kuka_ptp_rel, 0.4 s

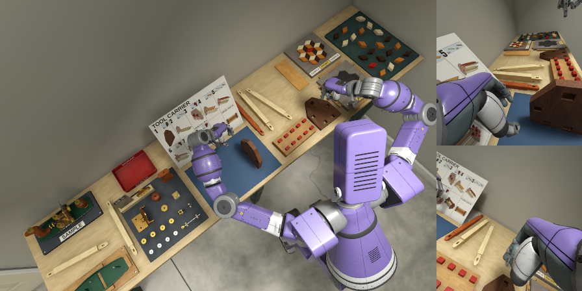R joints 124 69 -58 119 83 -79 42, 505 -219 243, 11 17 -98, 97 19 15, 0, tips 21 44 80, 18 48 125, 6 44 74, -10 40 66. L joints 113 44 -59 61 109 -86 -24, 601 220 129, -30 -26 -92, -65 76 0, 40, tips 15 -19 124, 24 -75 126, 6 -74 125, -10 -40 67. Torso joints 332. Base. Camera 140 441 1349, 35 -12 -93, -50 -86 -8

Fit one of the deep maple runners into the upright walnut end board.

L: GRIP(40.2)
SET_base({forward 29.8, left 19.4, turn_left -13.25})
